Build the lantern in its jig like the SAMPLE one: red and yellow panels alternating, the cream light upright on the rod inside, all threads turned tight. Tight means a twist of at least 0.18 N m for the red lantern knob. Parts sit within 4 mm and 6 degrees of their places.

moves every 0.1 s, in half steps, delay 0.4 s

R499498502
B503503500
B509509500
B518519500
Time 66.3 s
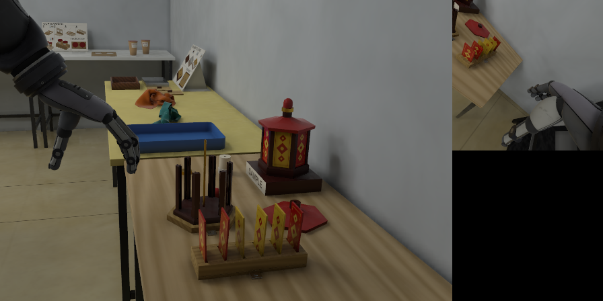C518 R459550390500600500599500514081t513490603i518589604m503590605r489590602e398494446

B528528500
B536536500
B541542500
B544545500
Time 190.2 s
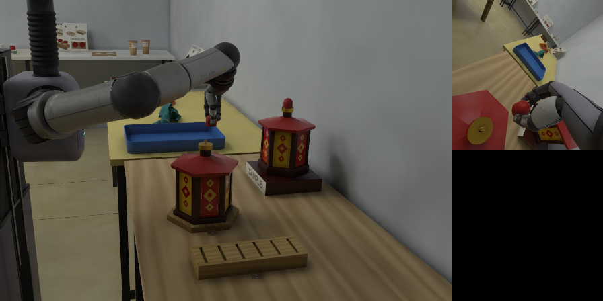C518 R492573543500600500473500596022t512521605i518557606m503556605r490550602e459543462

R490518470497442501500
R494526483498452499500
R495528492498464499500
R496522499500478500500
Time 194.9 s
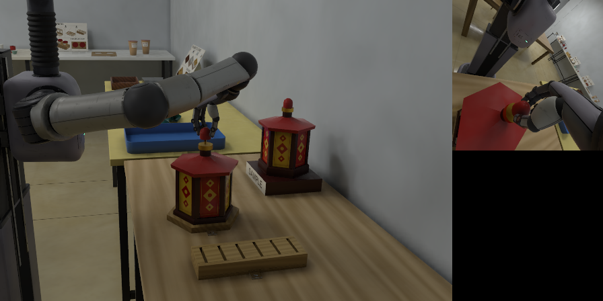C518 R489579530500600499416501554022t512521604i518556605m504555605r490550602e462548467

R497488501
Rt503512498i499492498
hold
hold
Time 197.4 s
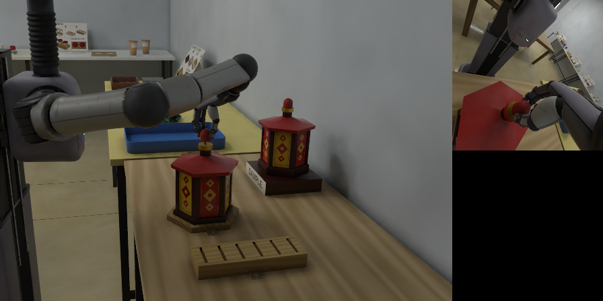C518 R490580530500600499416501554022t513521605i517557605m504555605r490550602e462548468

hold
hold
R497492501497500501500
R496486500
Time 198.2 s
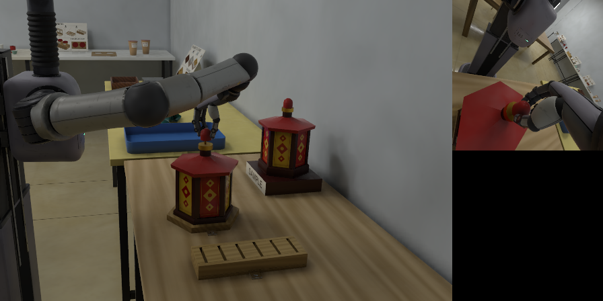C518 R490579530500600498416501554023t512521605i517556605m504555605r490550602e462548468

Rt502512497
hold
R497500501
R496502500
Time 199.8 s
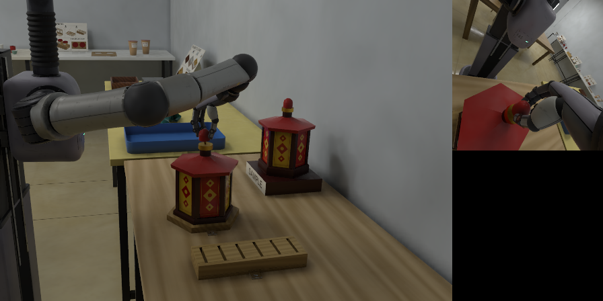C518 R489580530499600497416501554022t513521604i517556605m504555604r490550602e462547468

R505486504
R502486505
R500490504
R499494504498500499500
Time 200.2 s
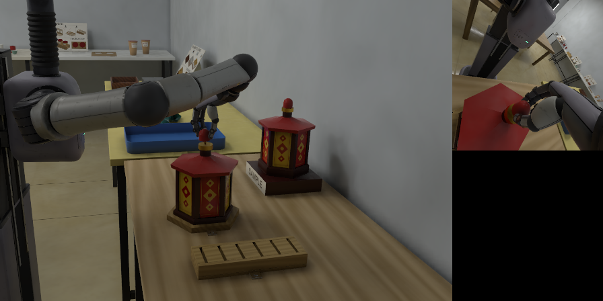C518 R489580530499600497416501554022t513521604i517556605m504555604r490550602e462547468

hold
hold
hold
R500502500
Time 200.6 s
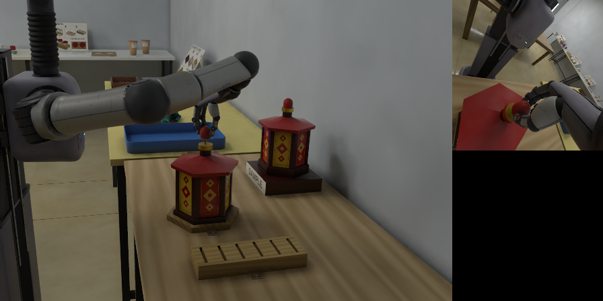C518 R489578530499600497416501554022t513521604i517556605m504555605r490550602e463547469

R501504498499500502500
R501508498
R500510500
R499512502
R499514502
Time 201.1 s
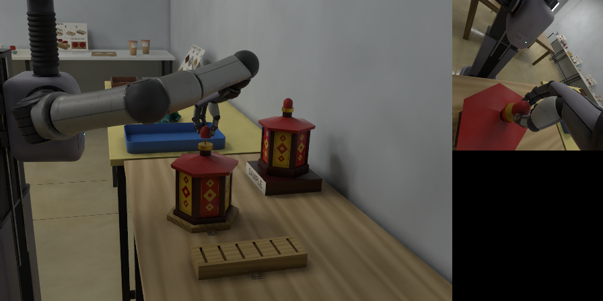C518 R490578530499600496416501554022t513521604i517556605m504555605r490550602e463546469

R497514501
R497498501
hold
hold
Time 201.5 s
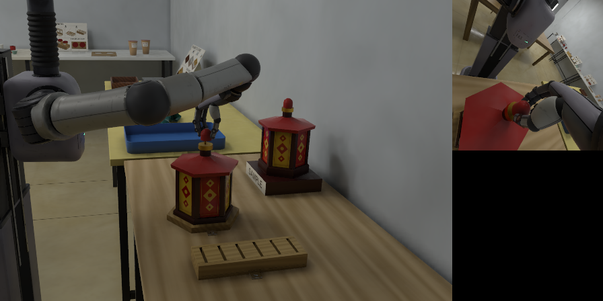C518 R490580530498600496416500554022t513521604i517556605m504555604r490550602e463547469

hold
hold
hold
R497492503
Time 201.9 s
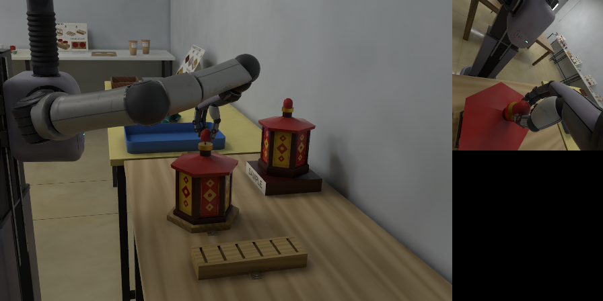C518 R490580530498600496416500554022t513521604i517556605m504555604r490550602e463547469

R496486505497500501500t500512497m500498499
R493484506
R496490505
hold
hold
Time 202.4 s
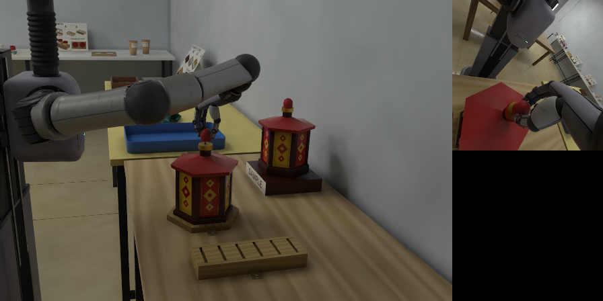C518 R490580530498600496416500554022t513521604i517556605m504555604r490550602e463547469

R497498501
hold
hold
R497502503
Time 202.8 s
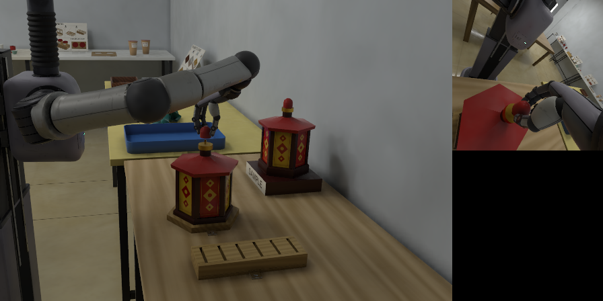C518 R490578530497600495416500554023t512521604i517556605m503556604r490550602e463546470

R496506505499500502500
R494510504
R497512503
R497512501
R497512501
R497512501
R497496503
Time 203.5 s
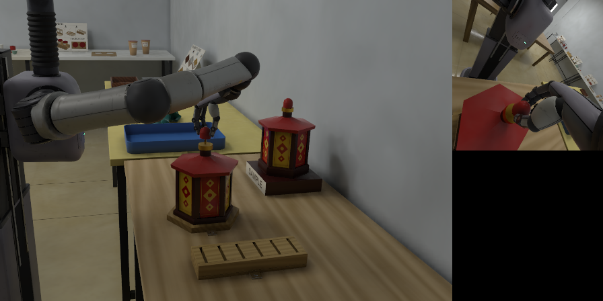C518 R489579531497600495416500554023t512521604i517556605m503556604r490550602e463546470

hold
hold
hold
hold
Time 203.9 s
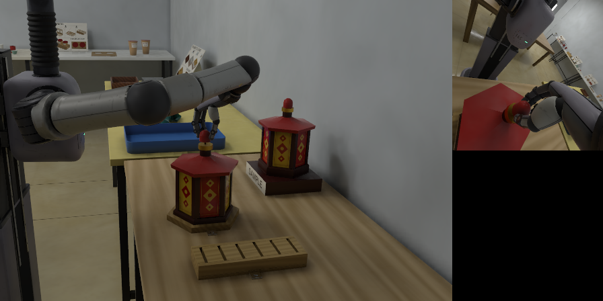C518 R489581530496600494416500554022t512521604i517556605m503556604r490550602e463547470

hold
R497490501499500502500
R500482500
R500482500t502512497
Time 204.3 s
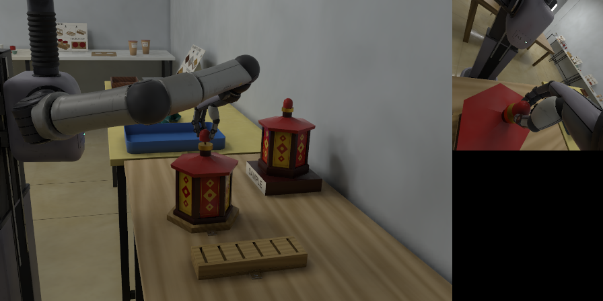C518 R489580531496600494416500554023t512521604i517556605m503556604r490550602e463547470

R499488502499500502500
hold
hold
hold
hold
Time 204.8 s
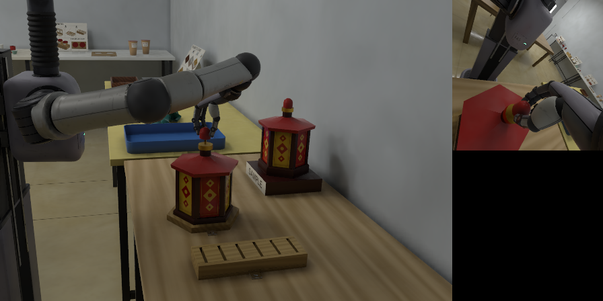C518 R489579530496600494416499554022t512521604i517556605m503556604r490550602e463546470

R498502499498500499500
R499506497
R499510497
R498512499499500502500
R497512501
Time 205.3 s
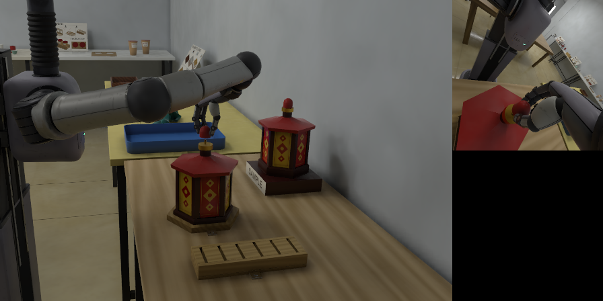C518 R489578530495600494416499554022t512521604i517556605m503556604r490550602e463546471

R497514501
R497514501
R499498502
hold
